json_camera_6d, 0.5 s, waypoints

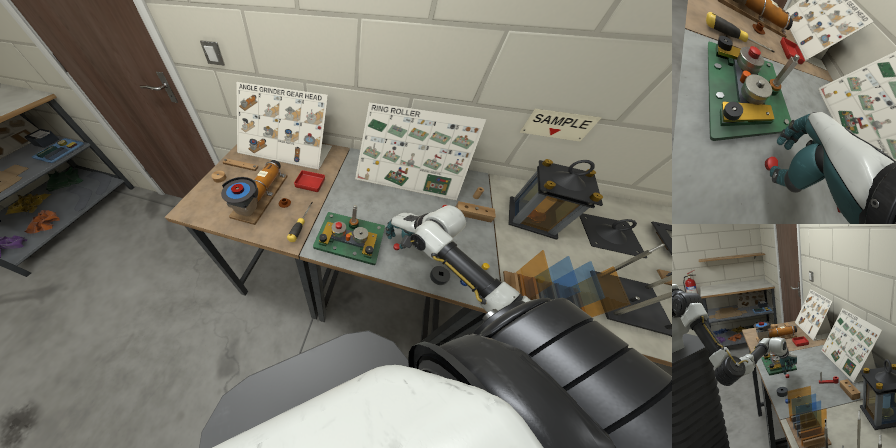R 203 54 794, 0 61 79, -53 -67 52, 34, tips 15 22 124, 24 71 126, 7 72 125, -10 40 66, -22 39 60. Base. Head -22 52. Camera 701, 0 -61 -79
{"arm": {"position": [0.203, 0.054, 0.794], "rotation": [-0.848, 0.419, -0.326, -0.531, -0.670, 0.519], "gripper": 0.034, "thumb": [0.015, 0.022, 0.124], "index": [0.024, 0.071, 0.126], "middle": [0.007, 0.072, 0.125], "ring": [-0.010, 0.040, 0.066], "little": [-0.022, 0.039, 0.060]}, "base": [0.000, 0.000, 0.000], "head": [-0.385, 0.908]}

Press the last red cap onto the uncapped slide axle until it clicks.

{"arm": {"position": [0.209, 0.060, 0.799], "rotation": [-0.848, 0.421, -0.324, -0.531, -0.671, 0.518], "gripper": 0.035, "thumb": [0.015, 0.022, 0.125], "index": [0.024, 0.071, 0.126], "middle": [0.007, 0.072, 0.125], "ring": [-0.010, 0.041, 0.064], "little": [-0.022, 0.039, 0.060]}, "base": [0.001, 0.001, -0.001], "head": [-0.385, 0.908]}
